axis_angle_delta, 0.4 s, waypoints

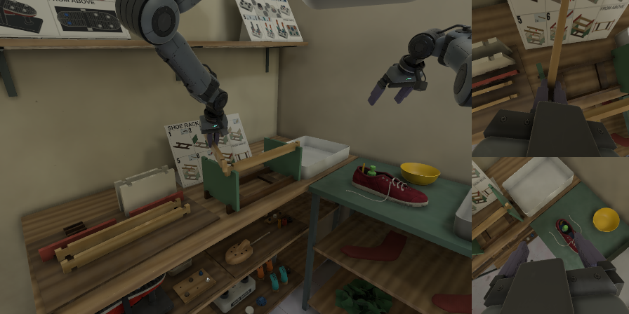R 329 -135 406, 49 28 -83, 50 -87 0, 94. L 169 457 250, 38 26 -89, 56 -83 0, 14. Base. Camera -697 54 565, 88 31 -37, 33 -94 -3

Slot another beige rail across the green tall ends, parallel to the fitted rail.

right position: 0.0 0.0 0.0
left position: 6.8 -2.4 0.1; rotation: -0.01 0.00 -1.00 25.7; gripper: 0.0
base: 0.0 0.0 0.0
